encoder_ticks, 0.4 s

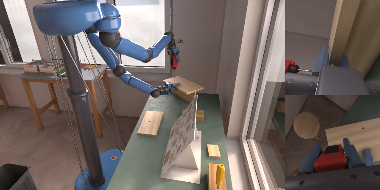R joints -27 53 56 -8 -91 -156, 708 72 1098, 34 1 -94, 4 -100 0, 46. L joints -39 24 40 -114 -49 36, 646 -52 933, 100 7 -1, -1 -1 -100, 19. Torso joints 765. Base. Camera -265 -1304 1648, 38 81 -46, 89 -45 -6
1737,2649,2685,1951,1015,268,46,1600,2317,2500,745,1491,2457,19,765,0,0,2048

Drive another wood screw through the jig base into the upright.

1738,2643,2662,1950,1041,283,36,1599,2326,2485,743,1481,2473,0,764,0,0,2048
